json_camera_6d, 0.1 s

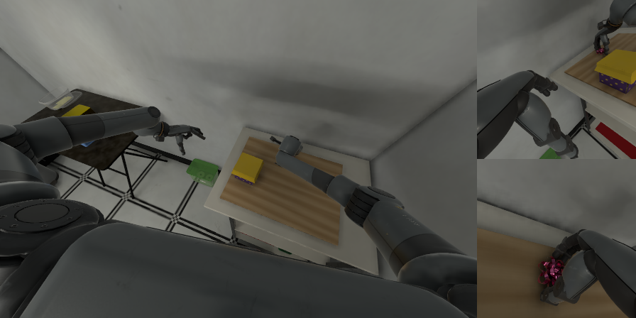R 274 -24 879, -4 53 85, 73 -56 39, 61, tips 17 6 124, 27 83 125, 6 84 125, -13 40 67. L -219 -70 763, 31 64 70, -67 67 -31, 96, tips 17 13 122, 29 -106 123, 6 -107 124, -13 -40 66. Base. Camera 1600, 0 -55 -84
{"right": {"position": [0.274, -0.024, 0.879], "rotation": [-0.680, -0.636, 0.364, 0.732, -0.560, 0.389], "gripper": 0.061, "thumb": [0.017, 0.006, 0.124], "index": [0.027, 0.083, 0.125], "middle": [0.006, 0.084, 0.125], "ring": [-0.013, 0.040, 0.067]}, "left": {"position": [-0.219, -0.070, 0.763], "rotation": [0.672, 0.372, -0.641, -0.671, 0.673, -0.313], "gripper": 0.096, "thumb": [0.017, 0.013, 0.122], "index": [0.029, -0.106, 0.123], "middle": [0.006, -0.107, 0.124], "ring": [-0.013, -0.040, 0.066]}, "base": [0.000, 0.000, 0.000]}

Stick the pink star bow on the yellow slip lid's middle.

{"right": {"position": [0.274, -0.024, 0.879], "rotation": [-0.680, -0.636, 0.364, 0.732, -0.560, 0.389], "gripper": 0.061, "thumb": [0.017, 0.007, 0.124], "index": [0.027, 0.084, 0.125], "middle": [0.006, 0.084, 0.124], "ring": [-0.013, 0.040, 0.067]}, "left": {"position": [-0.219, -0.070, 0.763], "rotation": [0.672, 0.372, -0.641, -0.671, 0.673, -0.313], "gripper": 0.096, "thumb": [0.017, 0.012, 0.122], "index": [0.029, -0.106, 0.123], "middle": [0.006, -0.107, 0.124], "ring": [-0.013, -0.040, 0.066]}, "base": [0.000, 0.000, 0.000]}
